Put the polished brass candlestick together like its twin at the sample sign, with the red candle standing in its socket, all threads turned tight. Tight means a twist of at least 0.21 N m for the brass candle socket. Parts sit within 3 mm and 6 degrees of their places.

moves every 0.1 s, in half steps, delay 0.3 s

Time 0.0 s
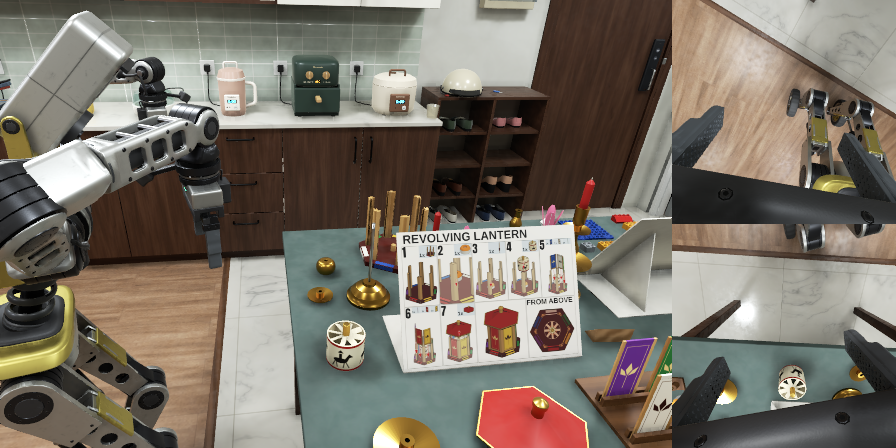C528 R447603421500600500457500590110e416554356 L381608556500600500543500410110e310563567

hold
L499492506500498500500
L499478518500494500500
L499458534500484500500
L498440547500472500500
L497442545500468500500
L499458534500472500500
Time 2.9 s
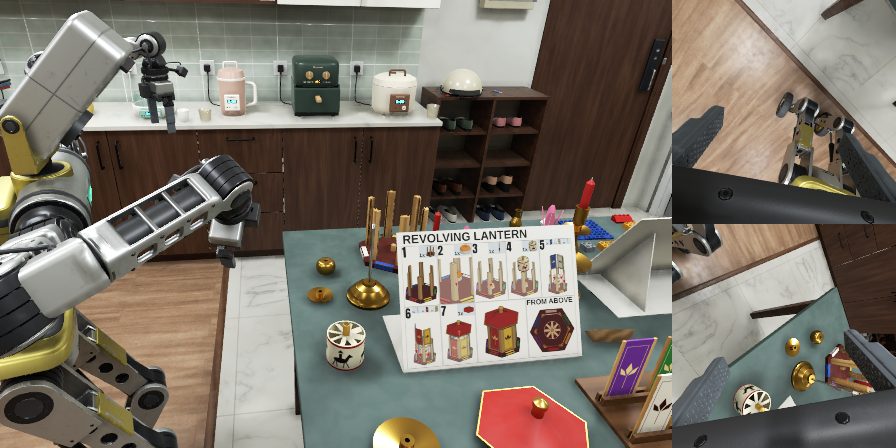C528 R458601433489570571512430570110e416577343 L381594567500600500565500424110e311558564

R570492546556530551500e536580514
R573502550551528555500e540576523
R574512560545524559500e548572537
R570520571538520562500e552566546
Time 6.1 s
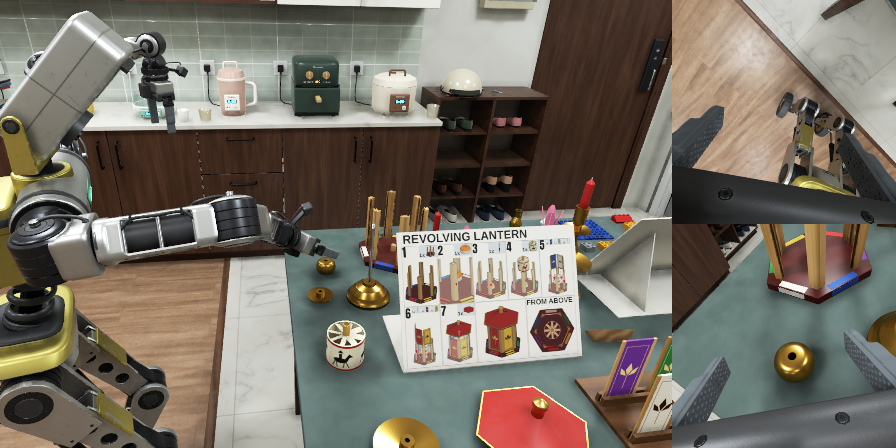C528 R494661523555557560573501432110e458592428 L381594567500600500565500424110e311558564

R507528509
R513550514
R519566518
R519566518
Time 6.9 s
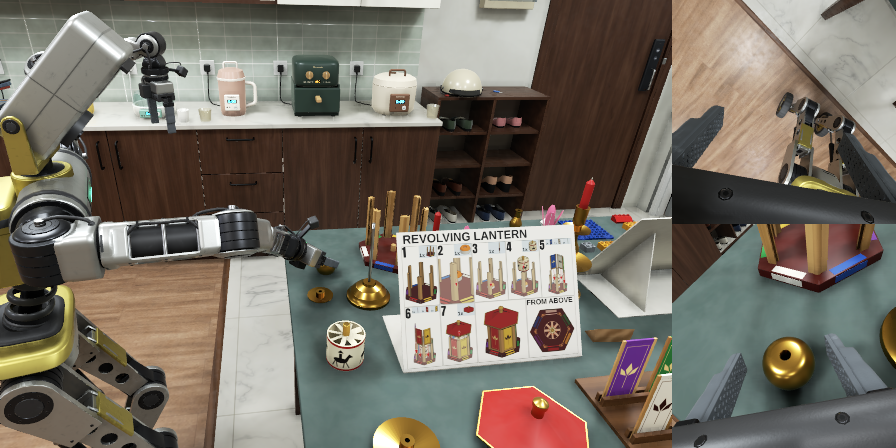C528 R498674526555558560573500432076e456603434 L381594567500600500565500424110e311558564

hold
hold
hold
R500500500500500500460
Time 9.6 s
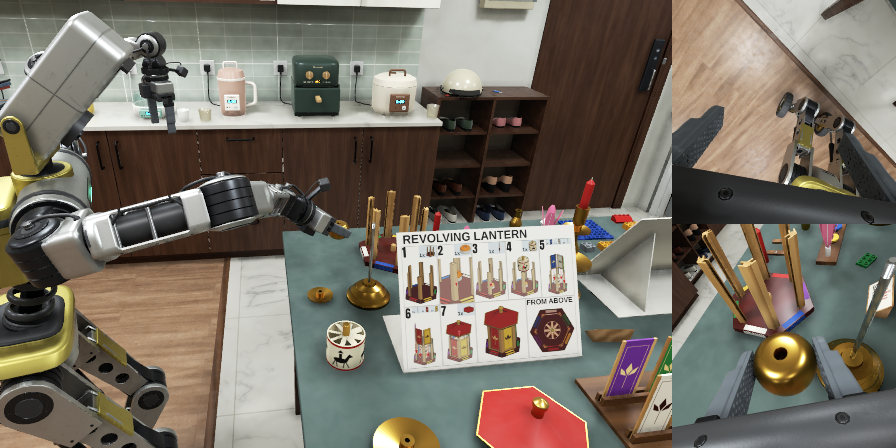C528 R508639511568558546556500417054e457579420 L381594567500600500565500424110e311558564

R513454466500510500500
R508474482500506500500
hold
hold
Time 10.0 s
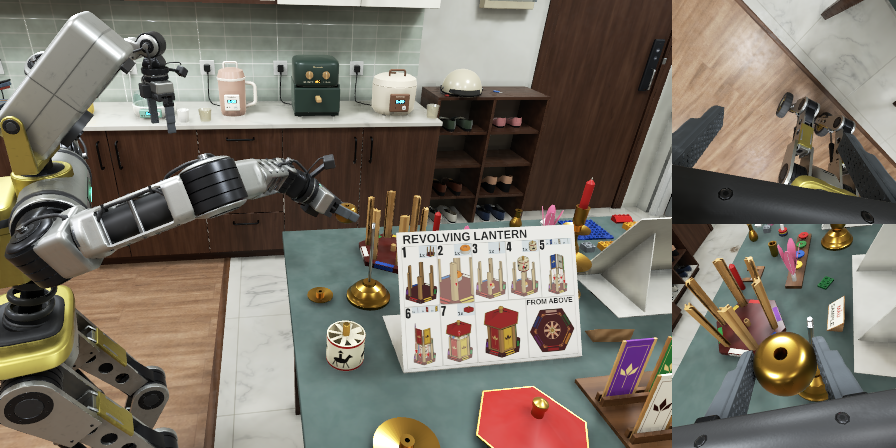C528 R512621498573558537545500411054e455569411 L381594567500600500565500424110e311558564

R500498500
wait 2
R507496500501502498500
R517496498
R534502501500504500500
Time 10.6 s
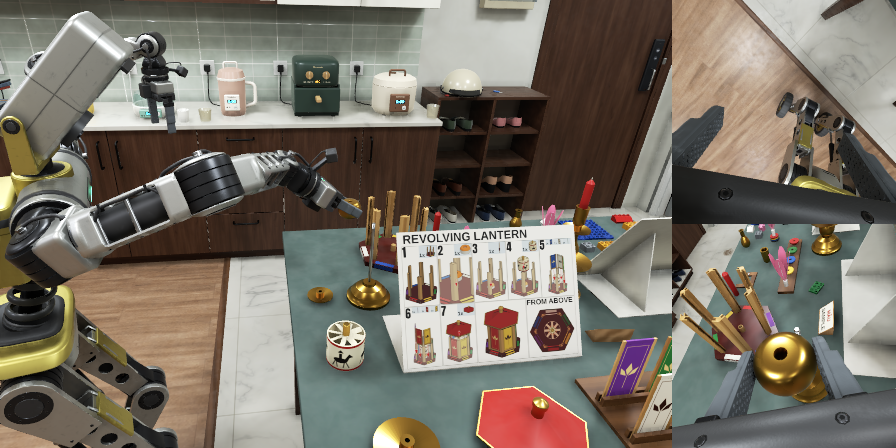C528 R514618496574558535543500410054e454568410 L381594567500600500565500424110e311558564

R550508506500506500500
R554514511
R547518514501502498500
R535516511501502498500
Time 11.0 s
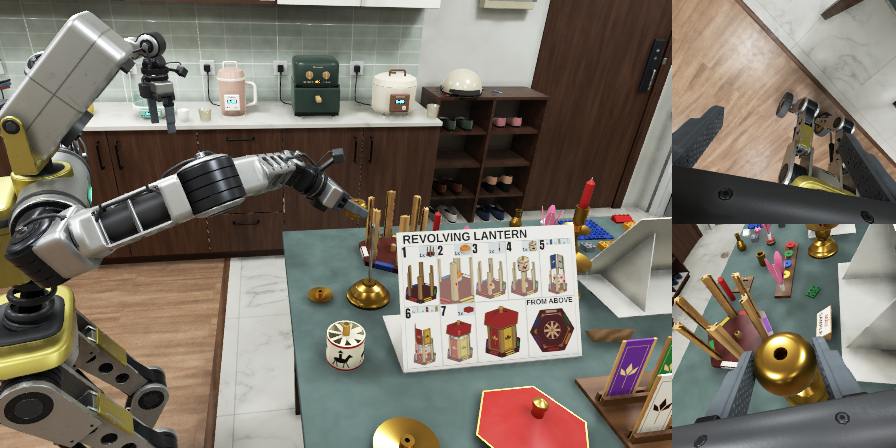C528 R519618496575557533540500409054e455569411 L381594567500600500565500424110e311558564

R520516509
R509516505
R502516501
R501512498
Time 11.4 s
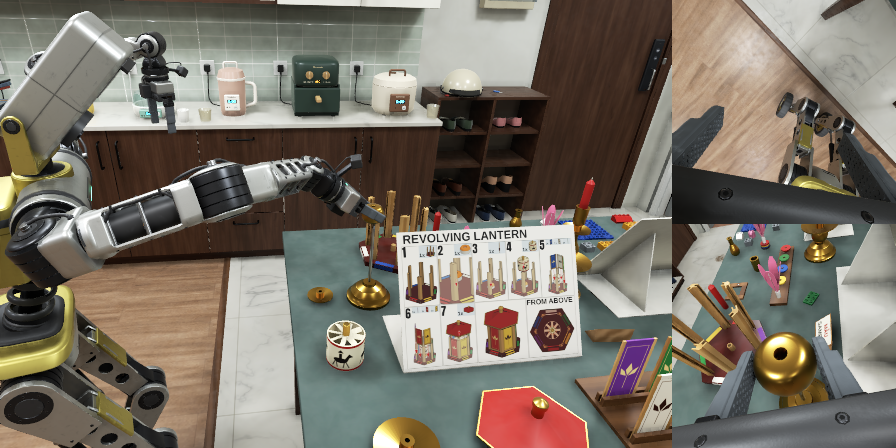C528 R528622498576557532539500408054e456574417 L381594567500600500565500424110e311558564

R500508500
R500504500
hold
hold
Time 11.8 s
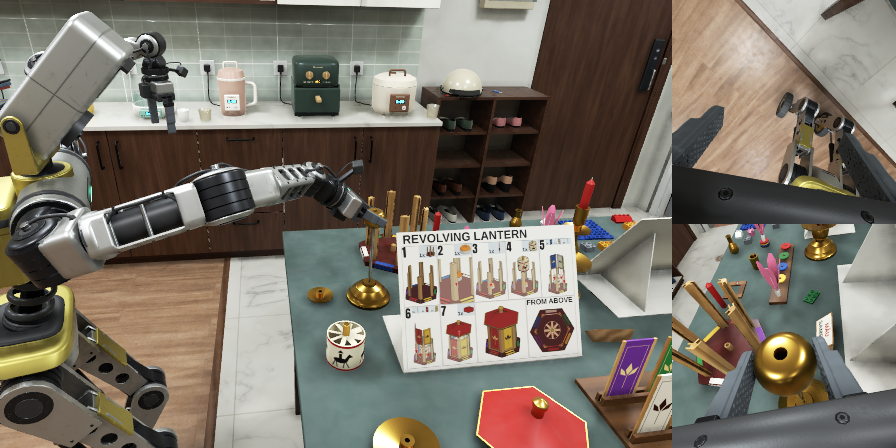C528 R529626499576557532539500408054e457577418 L381594567500600500565500424110e311558564

R500512500
R500530500
R500558500e505522512
R500578500e507536511
R500592500e512560507
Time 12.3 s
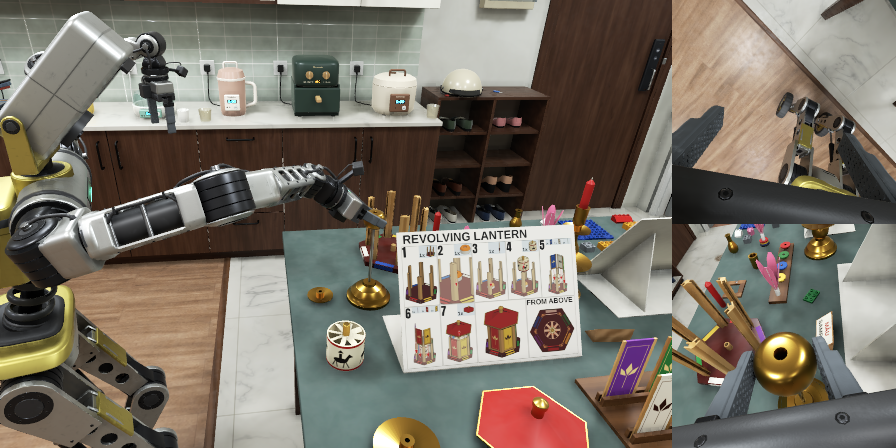C528 R529627499576557532539500408054e457577418 L381594567500600500565500424110e311558564

R500596500e511568509
R500598500e506568513
R498592499
R498576499
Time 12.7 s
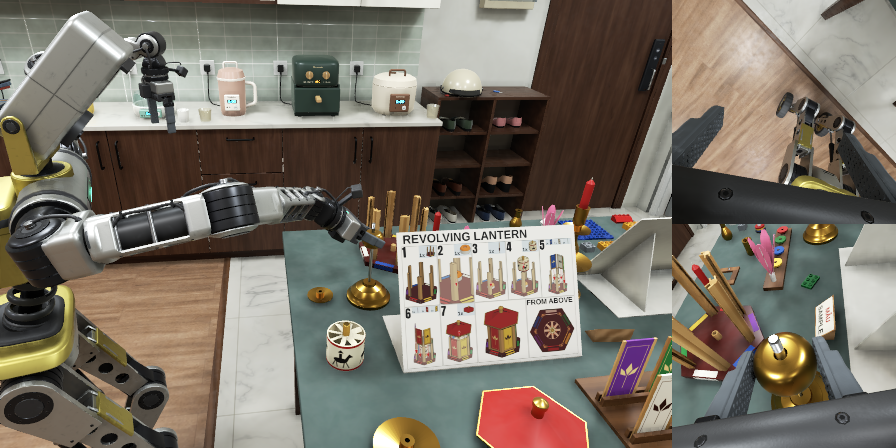C528 R529642499576557532539500408054e459586420 L381594567500600500565500424110e311558564

R500556500
R500534500
R497516501
hold
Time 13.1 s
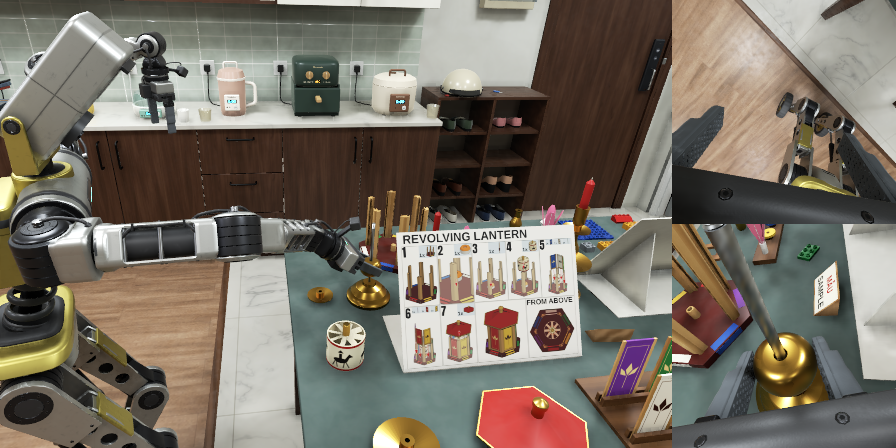C528 R529662499576557532539500408054e459599423 L381594567500600500565500424110e311558564

hold
hold
R500502500499500502522
hold
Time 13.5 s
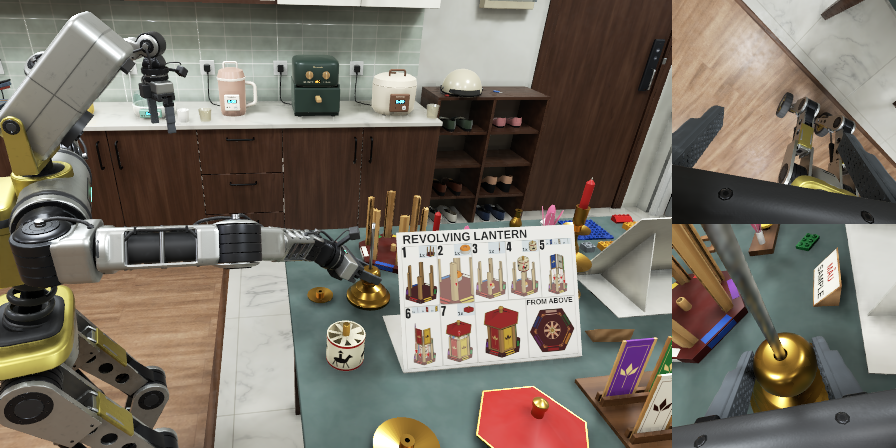C528 R529667499576557532539500408054e459602424 L381594567500600500565500424110e311558564

hold
hold
hold
hold
